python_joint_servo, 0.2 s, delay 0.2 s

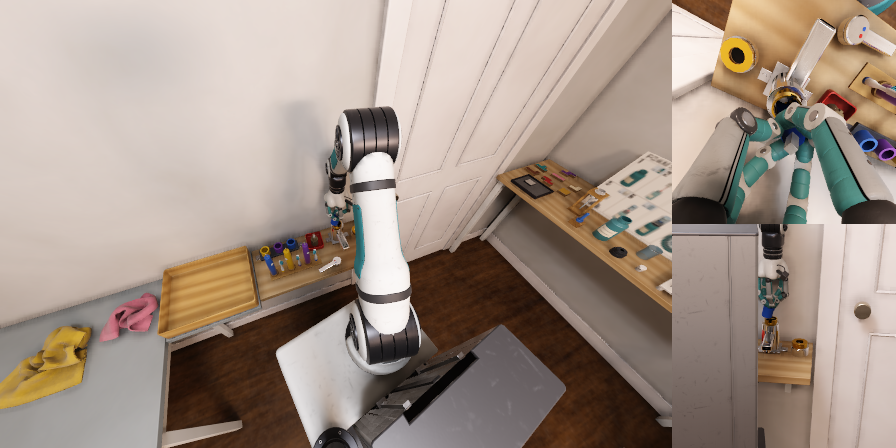R joints 22 36 102 0 42 -75, 557 -202 161, -1 0 -100, 60 80 0, 22, tips 0 -10 142, 9 -14 142, 23 -6 140, 14 17 137, -5 10 138. Torso joints 759. Camera 7 145 900, 53 -33 -78, -53 -85 0
arm.servo_j([0.385, 0.627, 1.788, -0.003, 0.733, -1.308])
arm.gripper.move(0.022)
arm.move_thumb(0.000, -0.010, 0.142)
arm.move_index(0.009, -0.014, 0.142)
arm.move_middle(0.023, -0.006, 0.140)
arm.move_ring(0.014, 0.017, 0.137)
arm.move_little(-0.005, 0.010, 0.138)
torso.move(0.759)

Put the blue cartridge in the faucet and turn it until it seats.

arm.servo_j([0.325, 0.624, 1.794, -0.206, 0.725, -1.348])
arm.gripper.move(0.037)
arm.move_thumb(0.000, 0.019, 0.117)
arm.move_index(-0.028, 0.009, 0.100)
arm.move_middle(-0.018, -0.025, 0.100)
arm.move_ring(0.017, -0.024, 0.102)
arm.move_little(0.029, 0.003, 0.103)
